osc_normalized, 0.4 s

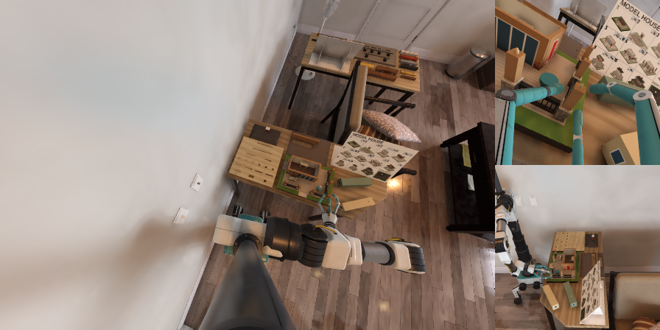R 340 -501 75, 92 -13 -37, -14 -99 -1, 45, tips 0 -31 200, 24 14 199, -24 15 199. Base. Camera 27 -1 1213, 35 8 -93, 20 -98 -1

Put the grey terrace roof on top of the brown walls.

[-0.094, 0.006, 0.048, 0.000, 0.000, 0.000, 0.47, 0.000, 0.000, 0.000, 0.000, 0.000, 0.000, 0.000, 0.000, 0.000, 0.000, 0.000, 0.000]
